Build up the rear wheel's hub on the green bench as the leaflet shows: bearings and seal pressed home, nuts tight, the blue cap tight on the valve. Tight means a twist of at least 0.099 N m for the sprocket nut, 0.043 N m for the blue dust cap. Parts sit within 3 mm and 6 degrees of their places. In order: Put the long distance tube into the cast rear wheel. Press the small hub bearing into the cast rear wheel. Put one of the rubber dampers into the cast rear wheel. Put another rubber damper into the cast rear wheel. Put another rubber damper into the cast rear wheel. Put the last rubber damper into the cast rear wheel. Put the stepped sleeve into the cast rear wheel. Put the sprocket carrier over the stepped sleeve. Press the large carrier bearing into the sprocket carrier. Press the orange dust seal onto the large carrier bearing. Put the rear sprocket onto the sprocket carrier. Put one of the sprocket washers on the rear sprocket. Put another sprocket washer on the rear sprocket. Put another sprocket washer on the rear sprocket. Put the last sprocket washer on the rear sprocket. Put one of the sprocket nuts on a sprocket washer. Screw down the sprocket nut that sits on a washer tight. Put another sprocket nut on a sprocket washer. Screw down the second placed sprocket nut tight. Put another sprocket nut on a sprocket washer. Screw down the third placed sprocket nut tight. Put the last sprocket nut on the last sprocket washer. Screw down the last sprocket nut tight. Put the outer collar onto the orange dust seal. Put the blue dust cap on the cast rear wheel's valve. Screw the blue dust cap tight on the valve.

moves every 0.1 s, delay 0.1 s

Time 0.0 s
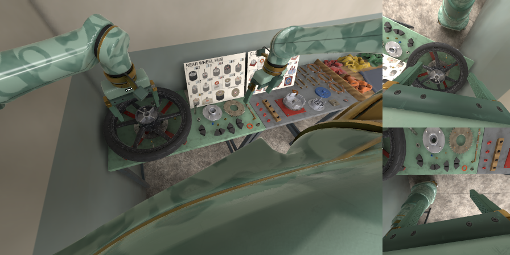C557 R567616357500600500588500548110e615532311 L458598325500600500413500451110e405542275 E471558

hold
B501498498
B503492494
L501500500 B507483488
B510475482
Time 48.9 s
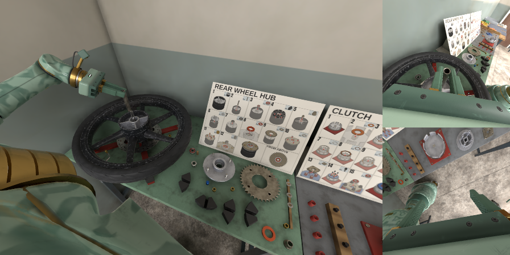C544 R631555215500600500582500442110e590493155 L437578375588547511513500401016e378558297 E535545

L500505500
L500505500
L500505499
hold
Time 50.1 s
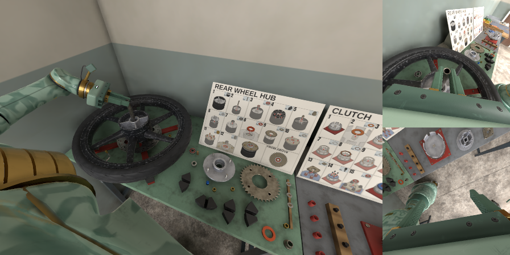C544 R631555215500600500582500442110e590493155 L437590376588546512513500401016e379559297 E535545

L500527498e502507500
L500528498e503506504
L501527498
L501524497
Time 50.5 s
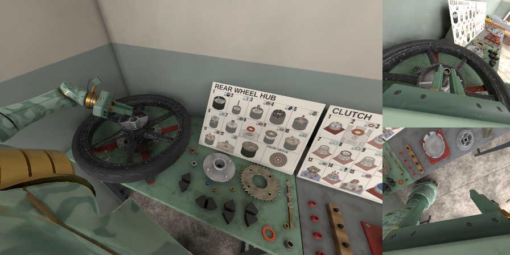C544 R631554215500600500582500442110e590493155 L437602376588546512514500401016e380562298 E535545

L501517497
L501511497500501501500
hold
L501502497500501501510
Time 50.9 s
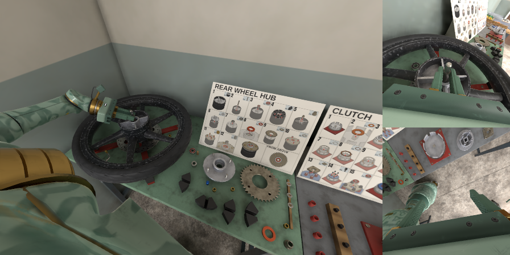C544 R631554215500600500582500442110e590493155 L437609376588546512513500401016e381563300 E535545

L501501497500501501507
hold
hold
L499499501
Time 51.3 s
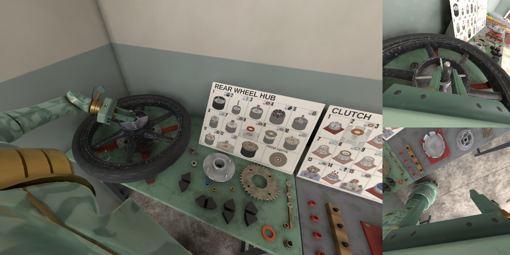C544 R631555215500600500582500442110e590493155 L438609375588546511513500401023e381563300 E535545

L499494500
L500486500
L501475500
L503466499499500501516
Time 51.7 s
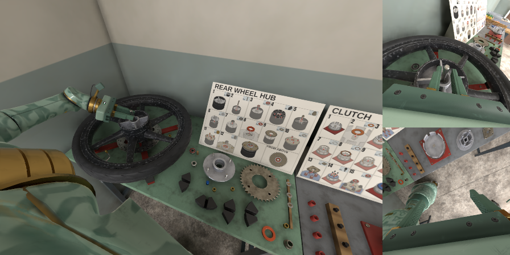C544 R631554215500600500582500442110e590493155 L437605376588547511513500401023e381562300 E535545

L513466496499501506500e497494497
L526473492499503512500
L539487488498505520500
L548502485497506525500
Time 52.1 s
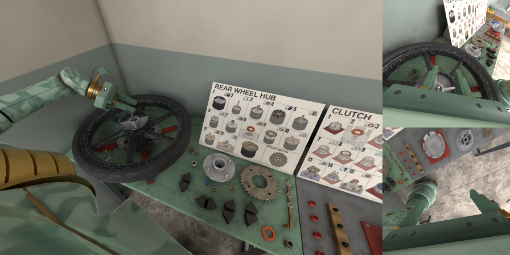C544 R631554215500600500582500442110e590493155 L445592373580559508510500401039e379559299 E535545

L552512484498506524500
L552517484499505521500
L550520484499505520500
L549521484499505522500
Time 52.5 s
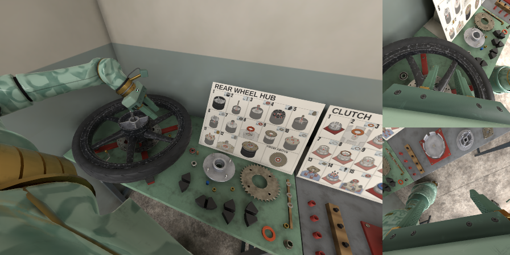C544 R631555215500600500582500442110e590493155 L468598366555584501502500400039e385548312 E535545

L549522485500505522500e550474549
L549521485501504520500e559474546
L548520485501504520500e572476542
L545522486502505522500
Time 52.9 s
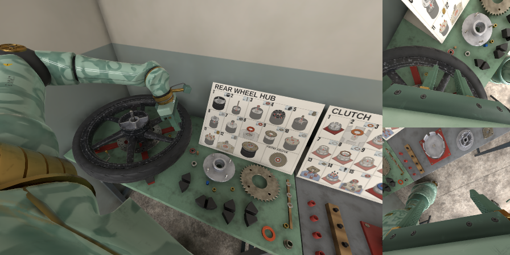C544 R631555215500600500582500442110e590493155 L490609359525597498494500400039e407537333 E535545

L537529489503506524500
L526535492503506525500
L512536496503505521500e562514508
L502535498502504514500e537521503
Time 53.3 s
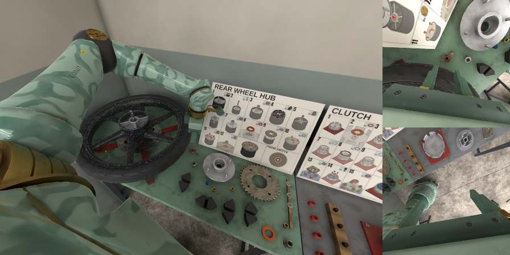C544 R631555215500600500582500442110e590493155 L504622355488599501486500401039e443533345 E535545

L496532499501502506500
L495527500
L496519500501500500500
L498512501
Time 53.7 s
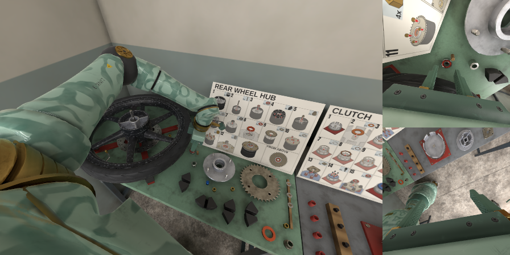C544 R631554215500600500582500442110e590493155 L503636355479598503484499401039e454541345 E535545

L499505500
hold
hold
hold
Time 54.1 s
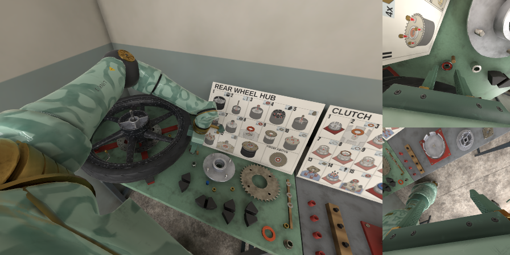C544 R631554215500600500582500442110e590493155 L502638355479598503484500401039e455543345 E535545

hold
L499504499
L498509499
L498512499
L498511499
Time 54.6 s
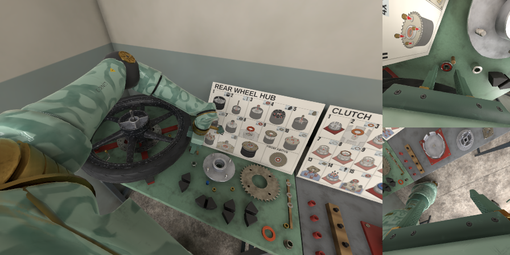C544 R631555215500600500582500442110e590493155 L502640355479598503484500401039e455544345 E535545

L497509499
L498507500
L499504500
L498503500500500500484
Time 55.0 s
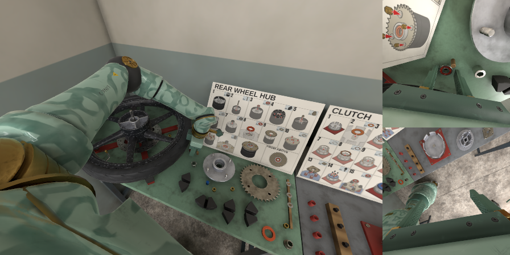C544 R631555215500600500582500442110e590493155 L502644354479598504484500401039e455547345 E535545

hold
L499502500499500499500
hold
L499501500
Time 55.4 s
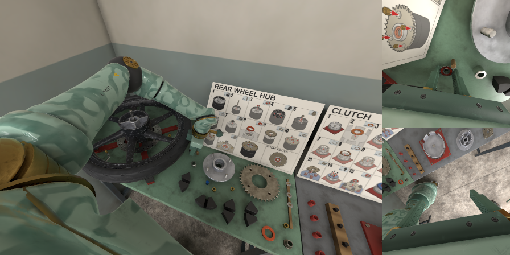C544 R631555215500600500582500442110e590493156 L501644355479598504484501401031e456547345 E535545

L500496500499500499490
L501488500
L504474499
L506463498
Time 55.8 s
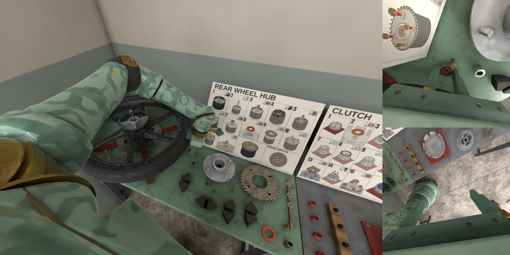C544 R631554215500600500582500442110e590493155 L502642354480598503484500401030e455546345 E535545

L506458498
L504457499
L496457502
L486460504
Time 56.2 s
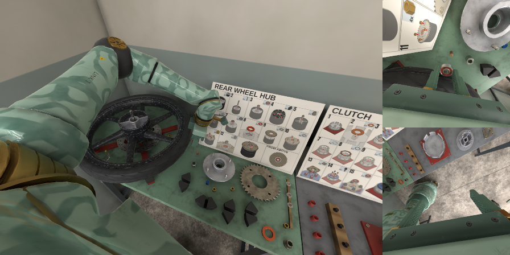C544 R631555215500600500582500442110e590493155 L504624354480598504484500401030e452535345 E535545

L469466509e462483495
L453472514e449494494
L445477516e444502490
L444480516e445506486
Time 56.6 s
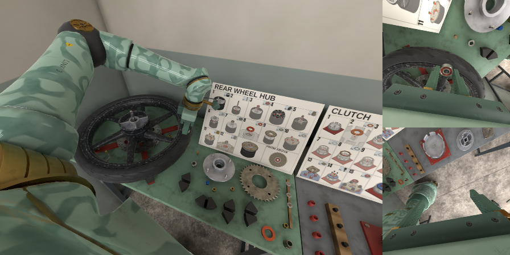C544 R631555215500600500582500442110e590493155 L491609358480598504484500401030e436529343 E535545

L444480517e450506483
L444480516e453508480
L442480517e456511478
L443482517e462514478
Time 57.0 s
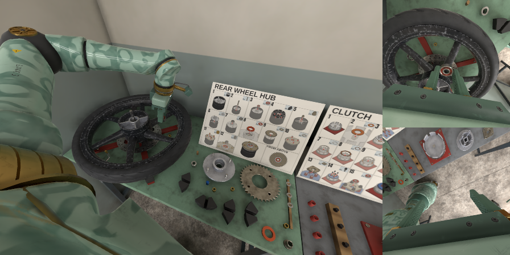C544 R631554215500600500582500442110e590493155 L467600365481598503484500401030e413531335 E535545

L446485516
L450489515
L459497512
L468505509
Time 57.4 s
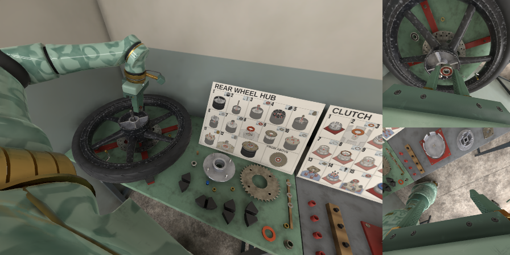C544 R631554215500600500582500442110e590493155 L444593372481598503484500401030e398537326 E535545

L481509506
L491509503
hold
L499501499
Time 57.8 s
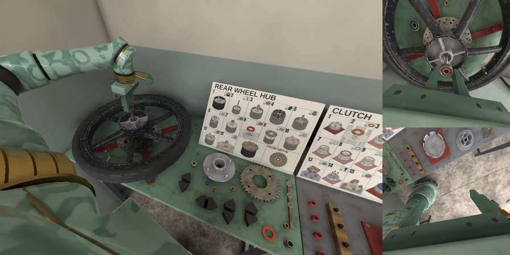C544 R631554215500600500582500442110e590493155 L435596375480598503484500401030e394540323 E535545

hold
hold
hold
L500502502
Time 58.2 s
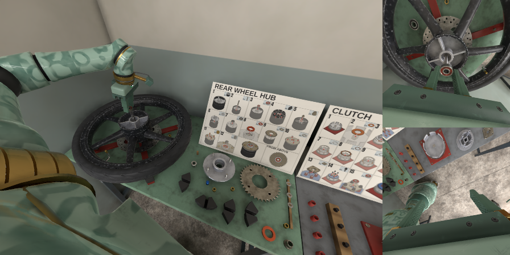C544 R631554215500600500582500442110e590493155 L435597375480598503484500401030e394540322 E535545

L499504503
L499504502
L499504500
L500504499
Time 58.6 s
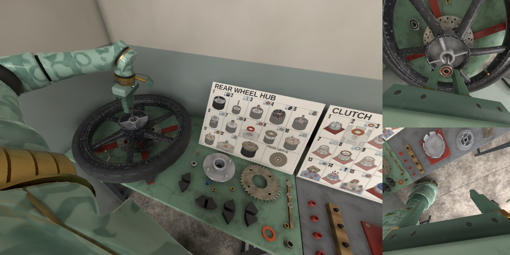C544 R631554215500600500582500442110e590493155 L434598376480598503484500401030e395540323 E535545

L499505499
L499504500
hold
hold
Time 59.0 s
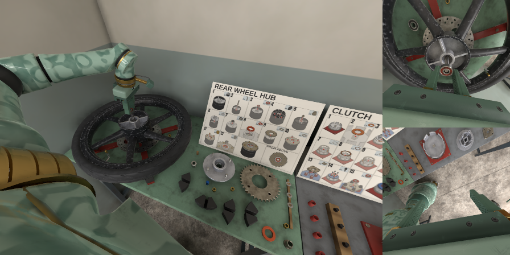C544 R631554215500600500582500442110e590493155 L435600376480598503484500401030e394540323 E535545

L499506500
L499513499
L499520499
L499524499
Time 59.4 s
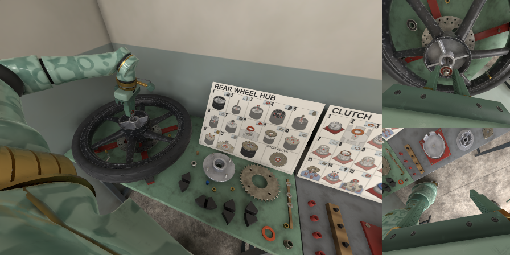C544 R631554215500600500582500442110e590493155 L435604376480598503484500401030e395541323 E535545

L499519500
L499512499
L499506499
L498502499500500500510
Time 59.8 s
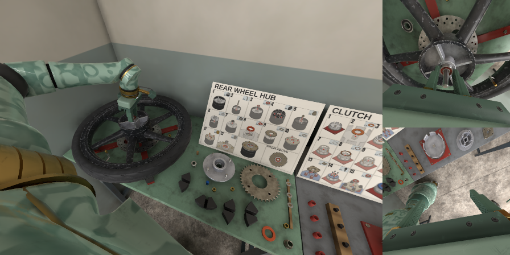C544 R631554215500600500582500442110e590493155 L435611376480598504484500401030e396542324 E535545

L498500499500500500507
hold
hold
L501499500
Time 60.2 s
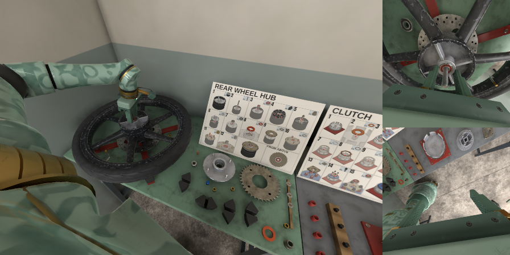C544 R631554215500600500582500442110e590493155 L434611376480598504484500401037e395542324 E535545

L501497500
L500494500499500500484
L500495500499500497500
L500498500499500494500
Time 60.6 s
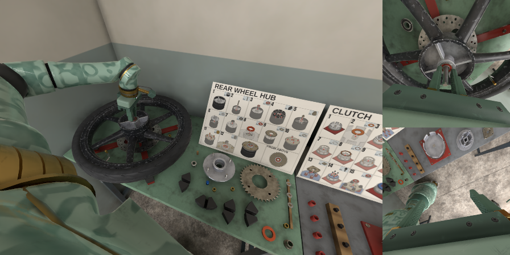C544 R631554215500600500582500442110e590493155 L435610376481598503484500401021e395542324 E535545

L500500500499500490500
L501500500499500488500
L501500499499500490500
L501500499499500493500
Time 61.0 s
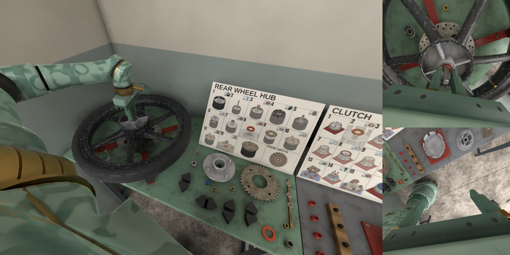C544 R631554215500600500582500442110e590493155 L435610376495600501484500401021e392543321 E535545

L500500500499500496500
hold
hold
hold
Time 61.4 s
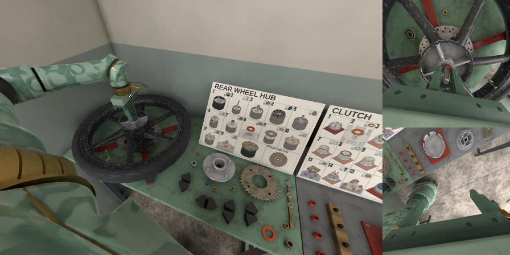C544 R631554215500600500582500442110e590493155 L435610376500600500484500401021e391544319 E535545

hold
L500500500
L500501500500500500491
L500501500
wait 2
L500500500
L500504500
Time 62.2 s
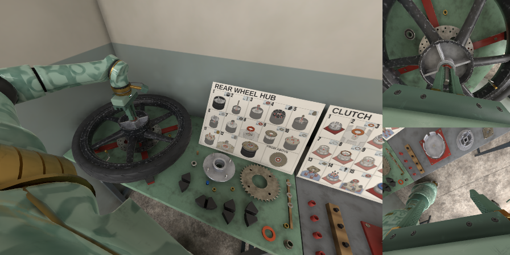C544 R631554215500600500582500442110e590493155 L435610376500600500484500401012e391544319 E535545

L500508500
L500510500
L499511499
L499512499
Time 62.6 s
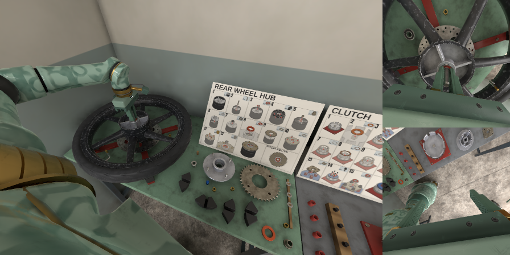C544 R631555215500600500582500442110e590493156 L435612377500600501484501401013e392544321 E535545

hold
hold
L500505499
L500497499
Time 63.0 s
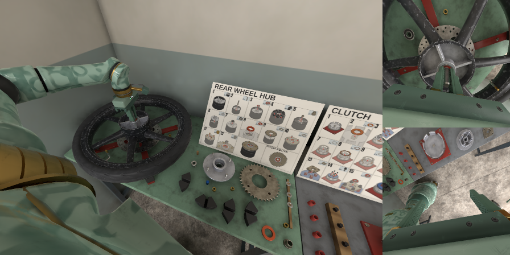C544 R631555215500600500582500442110e590493156 L435612377500600500484500401012e392544321 E535545

L500481500
L501464500
L504459497
L509465493500501500540
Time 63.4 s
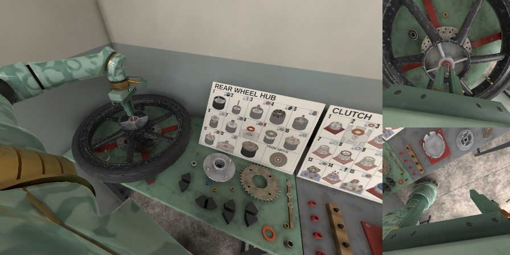C544 R631554215500600500582500442110e590493155 L435602376500600501484501401013e391544319 E535545

L519477481499502500540
L530488470499503500540
L539500462499504500540
L544508458499504500537
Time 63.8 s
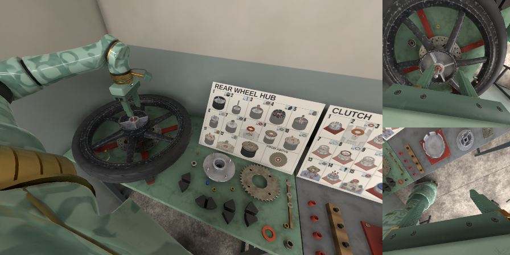C544 R631554215500600500582500442110e590493155 L445594366500600501480501402069e390543319 E535545

L544514457499504500500
L543517458499504499500
L543519457499504499500
L543519457499504499500e526491523
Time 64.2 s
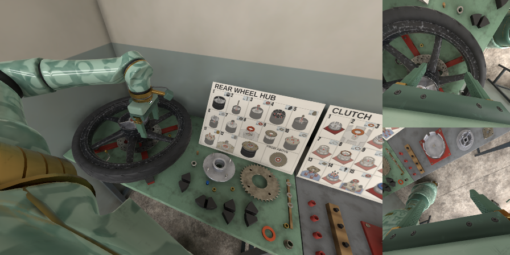C544 R631554215500600500582500442110e590493155 L464601348499600500474500403092e395541323 E535545

L543519458499503499500e535490526
L543519457500503499500
L542522458500504499500
L539525460499504499500
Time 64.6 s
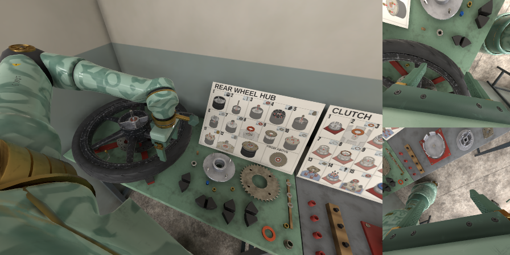C544 R631554215500600500582500442110e590493155 L483610330499600501469501405092e410538335 E535545

L530534469499504499500
L520541480499504499500
L511540488499504499500
L504533494
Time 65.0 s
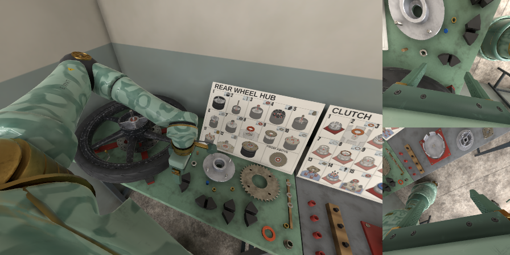C544 R631554215500600500582500442110e590493155 L494625318499600500463499407092e430544343 E535545

L501523497500501499500
L500514498
L500506500
L500502500
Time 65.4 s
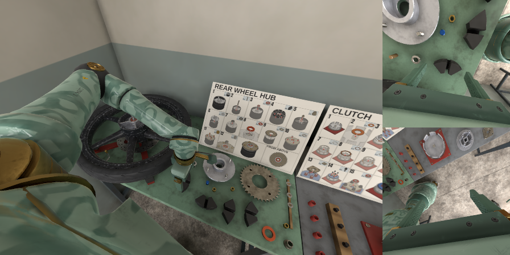C544 R631554215500600500582500442110e590493155 L495634317500600500462500407092e434550344 E535545

hold
hold
hold
L499503498
L499507497
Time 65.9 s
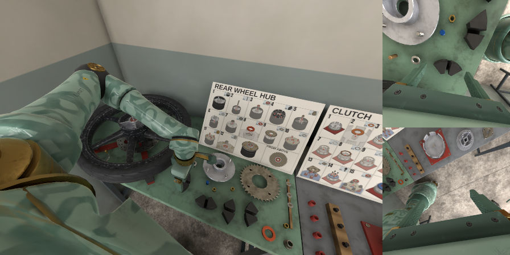C544 R631554215500600500582500442110e590493155 L495635317500600500462500407092e434551344 E535545

L499511497500499500500
L498514498
L499512499
L499508499500500500493
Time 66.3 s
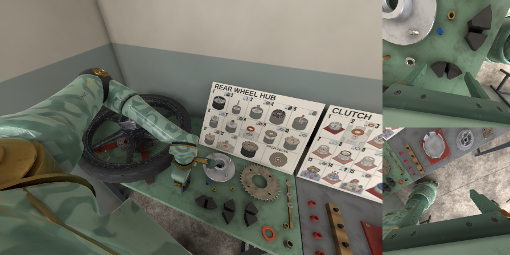C544 R631554215500600500582500442110e590493155 L495640316500600500463500407092e435554343 E535545

hold
L500501500
hold
L500500500500500500485
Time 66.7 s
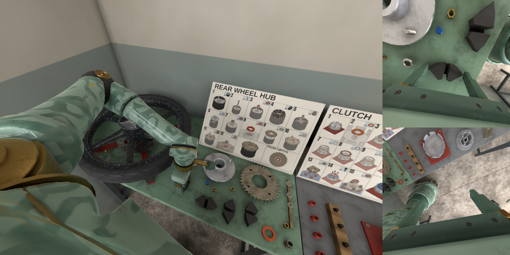C544 R631554215500600500582500442110e590493155 L495641316500600500463500407085e435555343 E535545

hold
L500498500
L500493500
L499486500
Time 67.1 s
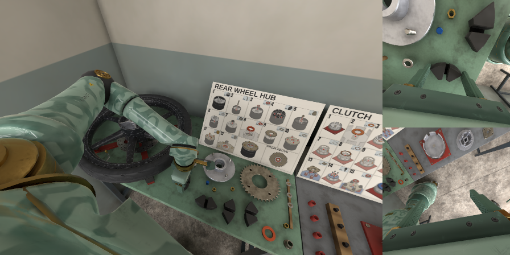C544 R631554215500600500582500442110e590493155 L495641316500600500463500407074e435555343 E535545

L498475501500500500495
L497463503e490476500
L496452506e485470498
L493446509e478469495
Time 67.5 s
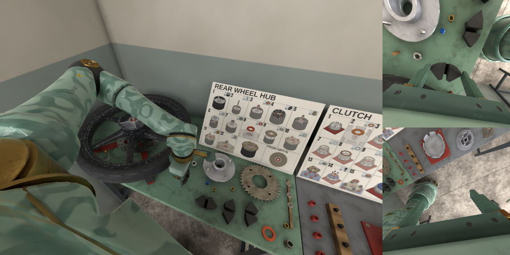C544 R631554215500600500582500442110e590493155 L494628317500600500463500407074e432548343 E535545

L485450517
L477458526
L470469534
L464479540
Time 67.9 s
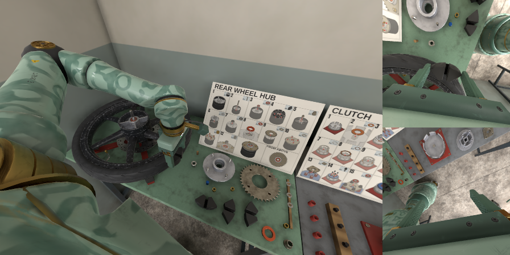C544 R631554215500600500582500442110e590493155 L486608326500600500462500407074e418537339 E535545

L462485543
L461486544
L460486544
L461486544
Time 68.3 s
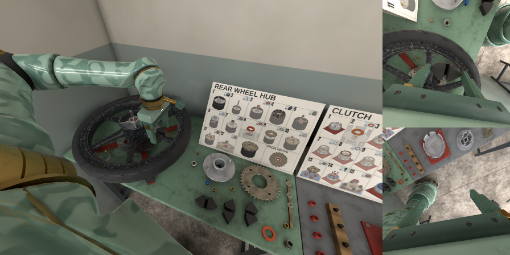C544 R631554215500600500582500442110e590493155 L470600345500600499463499407074e401538328 E535545

L461487544
L460490544
L463497541
L468505534
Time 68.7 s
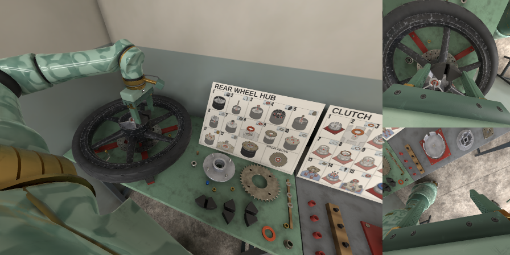C544 R631554215500600500582500442110e590493155 L453596364501600499463499407074e394541322 E535545

L479516522
L490523510
L496520503
L498512501501499500500
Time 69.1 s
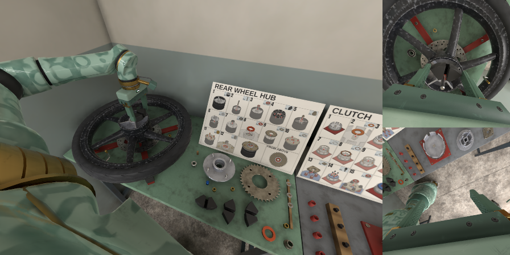C544 R631554215500600500582500442110e590493155 L446603372500600499463499407074e394542322 E535545

L499506500
hold
hold
L500499500
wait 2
L500503499500501500500
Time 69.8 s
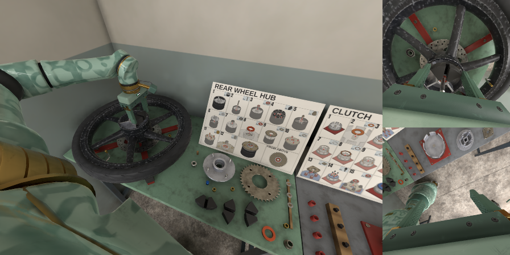C544 R631554215500600500582500442110e590493155 L446605372500600500463500407074e394543322 E535545

L501508499
L500510499
L500511499
L500510500
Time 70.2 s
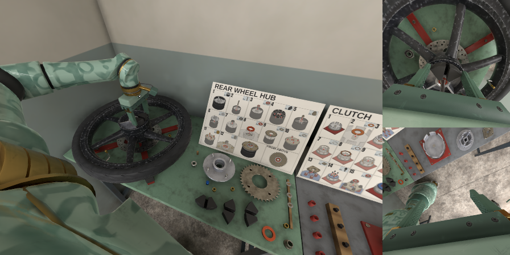C544 R631554215500600500582500442110e590493155 L446608372500600500463500407074e394543322 E535545

L500508500
hold
hold
hold
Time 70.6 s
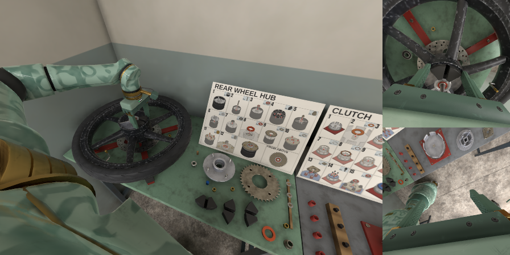C544 R631554215500600500582500442110e590493155 L446612372500600500463500407074e394543323 E535545

L500500500500500500510
hold
hold
hold
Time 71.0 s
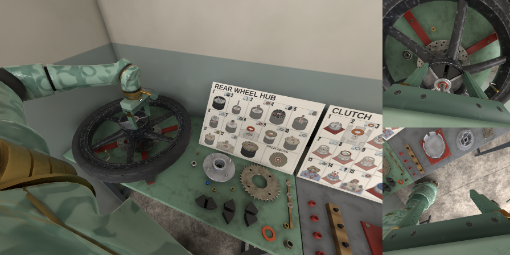C544 R631554215500600500582500442110e590493155 L446612372500600500463500407084e394543323 E535545

L499496499
L500491499
L502481498500500500508
L505469496
